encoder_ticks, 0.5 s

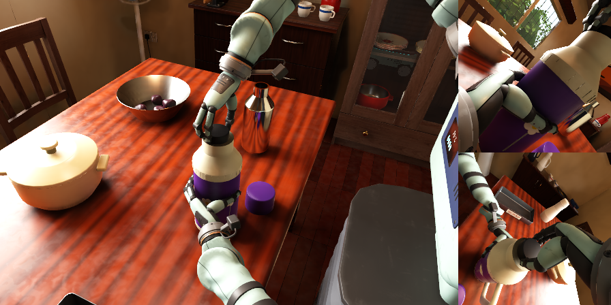R joints 120 54 -134 110 -28 11 128, 450 -112 277, 0 -1 -100, 41 91 -1, 40, tips 14 16 104, 18 70 108, 2 68 105. L joints 19 3 -36 66 147 -26 -32, 447 -104 128, -3 -100 3, -100 3 0, 81, tips 14 13 102, 19 -97 98, 4 -98 100. Torso joints 328. Base. Camera 227 407 674, 28 -73 -63, -92 -38 4
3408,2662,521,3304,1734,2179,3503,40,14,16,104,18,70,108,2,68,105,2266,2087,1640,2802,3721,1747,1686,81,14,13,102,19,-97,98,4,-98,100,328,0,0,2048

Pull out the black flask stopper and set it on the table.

3460,2679,513,3314,1740,2217,3504,26,17,54,88,17,50,105,4,45,98,2264,2087,1640,2803,3720,1747,1684,81,11,-20,105,18,-78,103,3,-81,103,328,0,0,2048
